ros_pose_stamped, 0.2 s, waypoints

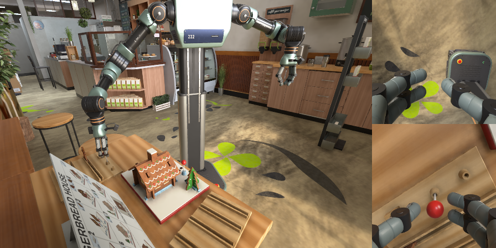R 343 -575 79, 4 1 -100, 100 -3 4, 32, tips 0 -25 145, 12 24 147, -12 24 146. L 350 380 332, 0 0 -100, -1 -100 0, 17, tips 0 18 146, 12 -17 147, -12 -17 146. Base. Camera 1146 -394 546, -88 24 -42, 27 96 -2
right_pose: {position: {x: 0.3425, y: -0.5752, z: 0.0794}, orientation: {x: 0.718, y: 0.696, z: 0.018, w: 0.013}}
right_gripper: {position: 0.0321}
right_thumb: {thumb_x: 0.0000, thumb_y: -0.0250, thumb_z: 0.1452}
right_index: {index_x: 0.0115, index_y: 0.0242, index_z: 0.1466}
right_middle: {middle_x: -0.0115, middle_y: 0.0243, middle_z: 0.1463}
left_pose: {position: {x: 0.3504, y: 0.3796, z: 0.3323}, orientation: {x: 1.000, y: -0.003, z: 0.000, w: 0.001}}
left_gripper: {position: 0.0175}
left_thumb: {thumb_x: 0.0000, thumb_y: 0.0177, thumb_z: 0.1456}
left_index: {index_x: 0.0115, index_y: -0.0169, index_z: 0.1466}
left_middle: {middle_x: -0.0115, middle_y: -0.0169, middle_z: 0.1463}
base: {forward: 0.0000, left: 0.0000, turn_left: 0.000}

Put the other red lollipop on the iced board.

right_pose: {position: {x: 0.3427, y: -0.5752, z: 0.0796}, orientation: {x: 0.718, y: 0.696, z: 0.018, w: 0.013}}
right_gripper: {position: 0.0328}
right_thumb: {thumb_x: 0.0000, thumb_y: -0.0257, thumb_z: 0.1452}
right_index: {index_x: 0.0115, index_y: 0.0243, index_z: 0.1466}
right_middle: {middle_x: -0.0115, middle_y: 0.0244, middle_z: 0.1462}
left_pose: {position: {x: 0.3503, y: 0.3796, z: 0.3323}, orientation: {x: 1.000, y: -0.003, z: 0.002, w: 0.002}}
left_gripper: {position: 0.0181}
left_thumb: {thumb_x: 0.0000, thumb_y: 0.0187, thumb_z: 0.1455}
left_index: {index_x: 0.0115, index_y: -0.0166, index_z: 0.1465}
left_middle: {middle_x: -0.0115, middle_y: -0.0180, middle_z: 0.1463}
base: {forward: -0.0003, left: -0.0001, turn_left: 0.000}
